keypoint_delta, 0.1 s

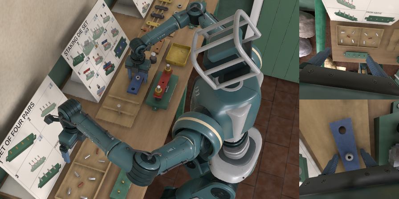R -20 1584 1431, 1 100 0, 95 -1 -31, 66. L -226 1326 869, 0 100 0, 46 0 89, 110. Base. Camera 1608, 2 77 63, 100 -2 0

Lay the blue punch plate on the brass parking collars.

R500500499538500489462500514 L500500500 B500500500
